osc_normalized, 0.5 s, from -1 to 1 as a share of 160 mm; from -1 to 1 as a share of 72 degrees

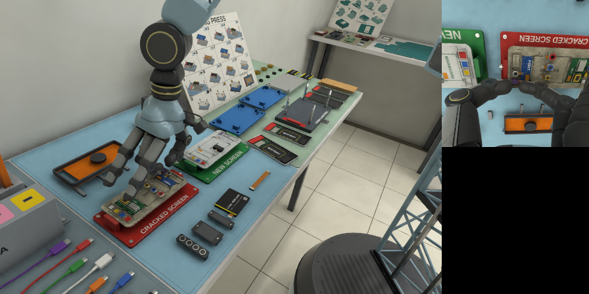R 788 3 849, 3 5 -100, 63 77 6, 11, tips 0 -18 158, 30 125 157, 0 16 160, -30 124 157. Camera 740 554 1285, -12 -82 -56, -99 7 10

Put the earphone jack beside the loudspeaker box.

[0.006, 0.004, -0.026, -0.002, -0.008, 0.007, 0.86, 0.000, 0.000, 0.000, 0.000, 0.000, 0.000, 0.000, 0.000, 0.000, 0.000, 0.000, 0.000]
